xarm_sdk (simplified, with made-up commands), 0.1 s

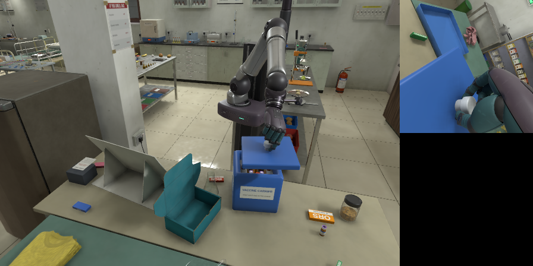R 456 405 327, 24 -19 -95, 64 76 1, 10, tips 16 30 124, 16 64 125, 7 45 63, -10 42 56, -22 42 51. Base. Camera 1186 744 793, -64 -60 -47, -68 73 -1
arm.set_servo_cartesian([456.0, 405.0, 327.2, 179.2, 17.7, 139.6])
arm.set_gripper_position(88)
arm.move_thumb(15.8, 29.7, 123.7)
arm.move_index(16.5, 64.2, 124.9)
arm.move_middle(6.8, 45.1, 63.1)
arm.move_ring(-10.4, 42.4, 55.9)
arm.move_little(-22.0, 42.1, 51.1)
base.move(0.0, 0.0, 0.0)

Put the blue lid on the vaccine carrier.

arm.set_servo_cartesian([419.2, 359.7, 288.4, 179.7, 18.0, 140.8])
arm.set_gripper_position(0)
arm.move_thumb(16.7, 46.7, 118.0)
arm.move_index(18.3, 46.8, 118.9)
arm.move_middle(6.8, 45.2, 63.0)
arm.move_ring(-10.6, 42.6, 55.5)
arm.move_little(-21.6, 42.1, 51.2)
base.move(0.1, -0.1, 0.0)
